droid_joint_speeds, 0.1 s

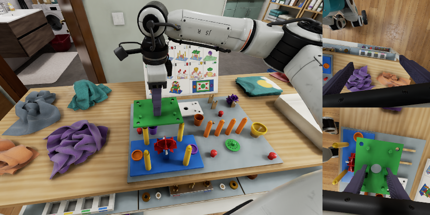R joints 98 36 -87 94 -84 97 -15, 485 -167 187, 2 0 -100, 96 -29 2, 52. L joints 142 67 -103 110 -57 115 -131, 330 329 354, 0 0 -100, 0 100 0, 128. Torso joints 385. Base. Head -24 43. Camera 146 -34 519, 67 -30 -68, -41 -91 0

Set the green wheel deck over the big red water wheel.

[0.21, 0.29, -0.08, 0.89, 0.26, -0.09, 0.61, 0.67, 0.00, -0.01, 0.00, -0.01, 0.00, 0.01, 0.00, 0.00, -0.003, 0.000, 0.000, 0.00, 0.00, 0.00]
